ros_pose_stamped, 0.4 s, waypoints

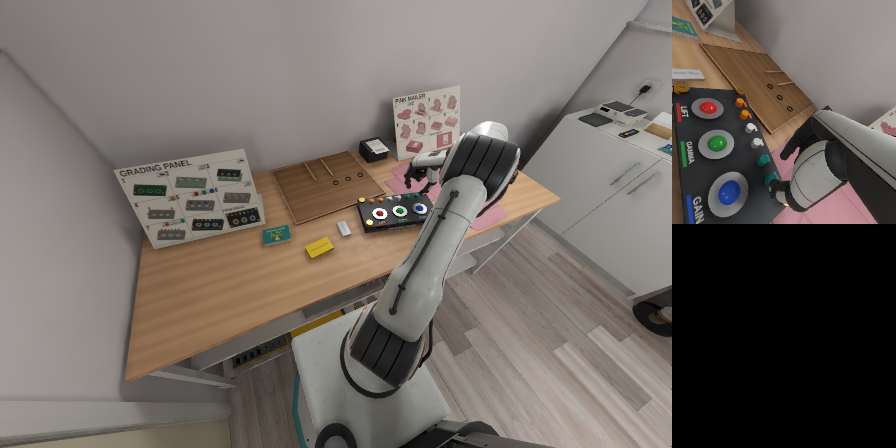R 534 -471 84, 0 1 -100, 91 41 0, 23, tips 21 36 176, 22 98 178, 9 61 105, -14 57 94, -31 55 85. Base. Camera 11 124 732, 58 -25 -78, -40 -92 0
pose: {position: {x: 0.5339, y: -0.4714, z: 0.0842}, orientation: {x: -0.545, y: -0.838, z: -0.004, w: 0.002}}
gripper: {position: 0.0229}
thumb: {thumb_x: 0.0215, thumb_y: 0.0356, thumb_z: 0.1765}
index: {index_x: 0.0215, index_y: 0.0981, index_z: 0.1785}
middle: {middle_x: 0.0092, middle_y: 0.0615, middle_z: 0.1050}
ring: {ring_x: -0.0138, ring_y: 0.0575, ring_z: 0.0938}
little: {little_x: -0.0306, little_y: 0.0554, little_z: 0.0848}
base: {forward: 0.0000, left: 0.0000, turn_left: 0.000}

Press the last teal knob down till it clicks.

pose: {position: {x: 0.5529, y: -0.4627, z: 0.0752}, orientation: {x: -0.549, y: -0.836, z: -0.004, w: 0.002}}
thumb: {thumb_x: 0.0217, thumb_y: 0.0361, thumb_z: 0.1765}
index: {index_x: 0.0214, index_y: 0.0976, index_z: 0.1784}
middle: {middle_x: 0.0091, middle_y: 0.0618, middle_z: 0.1047}
ring: {ring_x: -0.0139, ring_y: 0.0575, ring_z: 0.0940}
little: {little_x: -0.0303, little_y: 0.0555, little_z: 0.0849}
base: {forward: 0.0000, left: 0.0001, turn_left: 0.000}
